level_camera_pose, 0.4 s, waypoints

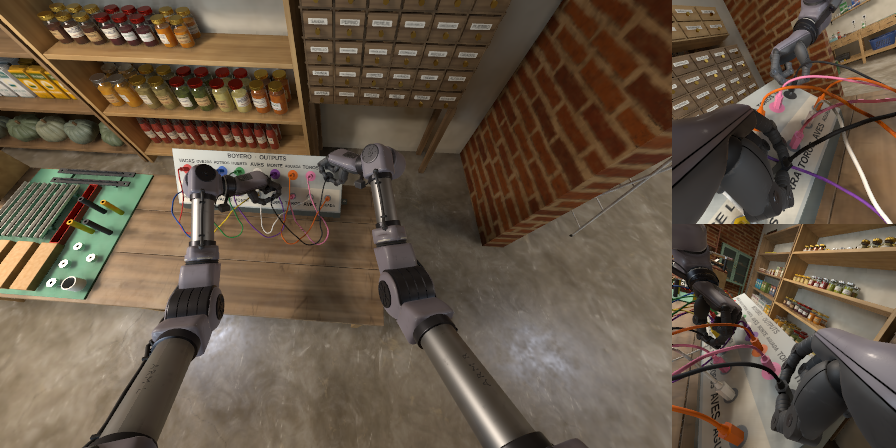R -28 585 468, -44 90 2, -68 -35 65, 3, tips 15 33 108, 22 57 109, 5 46 63, -12 43 55, -28 40 50. L -207 633 419, 40 92 0, -74 32 -59, 1, tips 13 -34 108, 22 -56 110, 5 -45 62, -12 -43 55, -28 -40 50. Base. Head 0 63. Camera 1538, 0 89 46, 100 0 0
R493646367456590502432465565003t500500500i500500500m500500500r500500500l500500500 L448658355540592500426532441001t500500500i500500500m500500500r500500500l500500500 B500500500 E500500

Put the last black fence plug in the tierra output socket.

R493647368458591507433464565000t502512494i499489493l500500501 L449659355540592499426531441000t506480489i498520486
